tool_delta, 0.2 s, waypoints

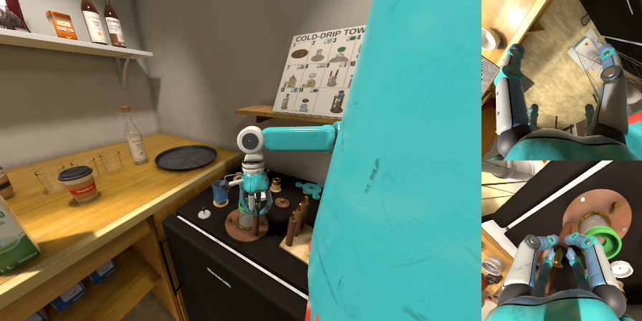R 46 338 369, 8 98 -18, 31 14 94, 17, tips 0 -15 123, 15 0 123, 0 15 123, -15 0 123. L -395 16 34, 0 100 0, 53 0 85, 126, tips 0 73 123, 73 0 123, 0 -73 123, -73 0 123. Base. Head -58 25. Camera 444, 0 42 91, 100 0 0

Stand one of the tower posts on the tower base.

R501501504500500500485t500506497i490500495m500490495r510500495 L500500500 B500500500
